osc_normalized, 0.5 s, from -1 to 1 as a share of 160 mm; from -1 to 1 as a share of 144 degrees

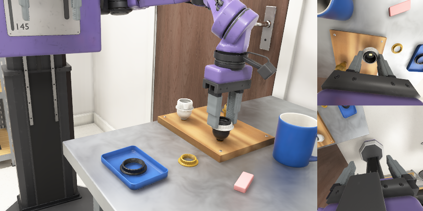R 358 -23 277, 0 0 -100, 0 -100 0, 94. L 588 285 72, 0 0 -100, 3 -100 0, 44. Camera 1071 -160 338, -81 47 -35, 48 87 4

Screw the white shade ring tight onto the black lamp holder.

[0.000, -0.001, 0.000, 0.000, 0.000, 0.000, -1.00, 0.000, -0.001, -0.002, -0.001, 0.000, -0.184, -0.21]
